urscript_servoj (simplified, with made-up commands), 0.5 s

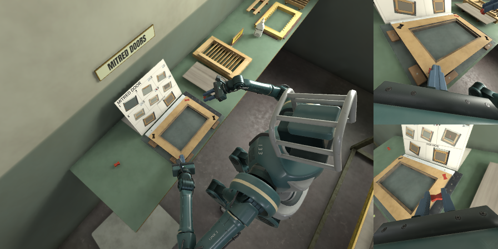R joints 26 45 -27 116 -122 59 -3, 513 -161 96, 59 54 -60, 68 -73 0, 27. L joints 25 78 -57 129 -136 20 20, 407 196 36, 58 -58 -57, -70 -71 0, 0. Torso joints 276. Base. Camera 185 455 1131, 26 -35 -90, -79 -62 1
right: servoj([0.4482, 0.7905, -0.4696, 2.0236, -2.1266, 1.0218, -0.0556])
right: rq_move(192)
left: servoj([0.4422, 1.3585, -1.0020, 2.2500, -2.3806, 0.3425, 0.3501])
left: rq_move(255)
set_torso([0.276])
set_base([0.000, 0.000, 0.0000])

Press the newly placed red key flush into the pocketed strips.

right: rq_move(255)
left: servoj([0.4818, 1.4607, -0.9843, 2.3238, -2.2711, 0.3468, 0.3221])
left: rq_move(254)
